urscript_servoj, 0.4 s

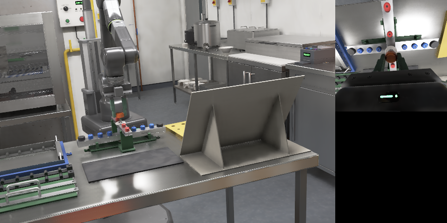R joints 10 25 98 0 57 1, 458 -134 131, 0 0 -100, 19 98 0, 33. Torso joints 470. Base. Camera 1858 -686 524, -85 47 -26, 50 86 -8
servoj([0.1682, 0.4363, 1.7021, -0.0008, 0.9990, 0.0193])
rq_move(179)
set_torso([0.470])
set_base([0.000, 0.000, 0.0000])

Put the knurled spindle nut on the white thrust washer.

servoj([0.1643, 0.4362, 1.7046, -0.0004, 0.9969, 0.0235])
rq_move(255)
